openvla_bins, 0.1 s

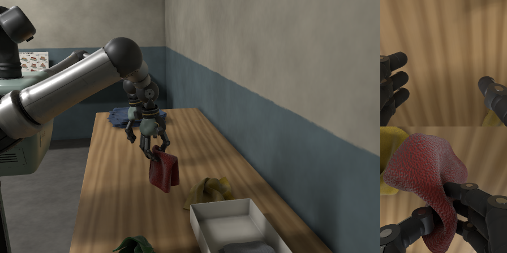R -118 103 1265, 11 94 32, -89 23 -40, 8, tips 0 -9 143, 23 8 145, 0 17 147, -23 9 145. L -205 44 1560, 17 93 31, 98 -14 -11, 79, tips 0 49 145, 23 -48 147, 0 -48 146, -23 -48 147. Base. Camera 674, 0 -96 -29

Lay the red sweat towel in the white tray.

129 127 126 129 139 130 0 128 128 128 128 128 128 128 128 128 128 128 128 128 128 128 128 128 128 161 128 128 128 128 128 128 128 128 128 128 128 128 128 128 128
